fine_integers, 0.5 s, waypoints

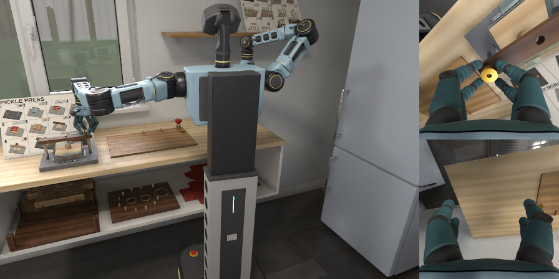R 348 -218 317, 0 0 -100, 0 100 0, 112, tips 19 -66 131, 19 66 131, -19 66 131, -19 -66 131. L 266 610 144, 0 0 -100, 45 89 0, 21, tips 18 19 131, 19 -19 131, -19 -18 131, -19 19 131. Base. Camera -1174 353 656, 90 -22 -38, -23 -97 1
34792,-21772,31722,4,-31398,-6,11170,1859,-6587,13115,1857,6572,13121,-1857,6572,13121,-1857,-6572,13120,26576,60968,14351,7261,30550,-72,2099,1835,1854,13100,1857,-1866,13106,-1857,-1816,13071,-1857,1855,13099,0,0,0

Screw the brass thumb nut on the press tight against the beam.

34779,-21763,31707,1,-31391,-14,11170,1859,-6583,13117,1857,6567,13123,-1857,6567,13123,-1857,-6567,13123,26582,60958,14347,-12594,28766,-44,2094,1840,1887,13091,1857,-1883,13115,-1857,-1807,13076,-1857,1848,13104,-10,19,3
